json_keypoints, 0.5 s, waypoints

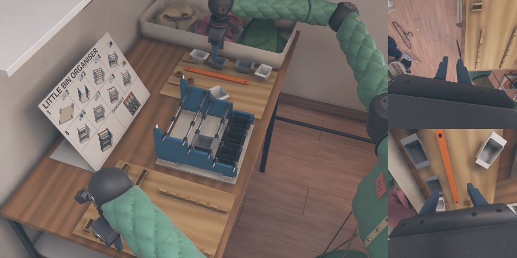R 567 -721 141, 0 0 -100, 36 93 0, 68. L 841 133 227, 0 0 -100, -62 -79 -1, 22. Camera 679 604 1105, -1 -69 -73, -100 2 0
{"right": {"points": [566.9, -721.3, 260.6, 551.1, -762.3, 140.6, 583.0, -680.5, 140.6]}, "left": {"points": [840.5, 132.5, 346.6, 828.1, 116.7, 226.4, 853.8, 149.5, 226.7]}}

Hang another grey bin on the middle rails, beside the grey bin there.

{"right": {"points": [555.5, -793.9, 204.1, 539.4, -835.1, 84.2, 571.8, -753.4, 84.0]}, "left": {"points": [840.8, 132.8, 346.4, 828.2, 117.0, 226.3, 853.9, 149.8, 226.5]}}
